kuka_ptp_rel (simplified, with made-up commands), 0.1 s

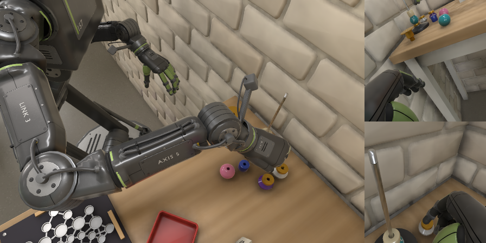R joints 64 57 -61 91 60 -54 66, 612 -290 1008, 18 46 -87, 93 -38 0, 27, tips 15 18 125, 15 76 126, 6 44 74, -10 40 66, -21 39 60. L joints -25 3 -30 137 -1 -60 1, 289 -7 862, 16 -28 -95, -87 41 -27, 96, tips 15 12 123, 21 -106 124, 4 -106 125, -13 -107 122, -28 -104 102. Torso joints 456. Base. Camera 434 -613 1553, -6 56 -83, 99 11 1

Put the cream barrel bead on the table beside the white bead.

R: PTP_REL {A1 0.11, A2 -0.39, A3 0.06, A4 0.79, A5 -0.74, A6 -0.74, A7 1.10}
R: GRIP(27.1)
